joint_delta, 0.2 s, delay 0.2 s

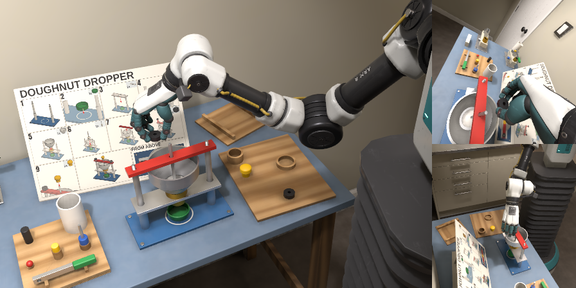R joints 26 18 101 14 -89 8, 545 -334 243, 1 0 -100, 100 -10 1, 21, tips 15 28 124, 21 63 126, 3 66 126, -13 59 122, -28 61 109. Torso joints 452. Base. Camera 447 650 1000, -3 -78 -63, -99 8 -5

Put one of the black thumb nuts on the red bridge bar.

R594419405504499361485t501516495i499490497m501494498r500500500l500500500 B500500500
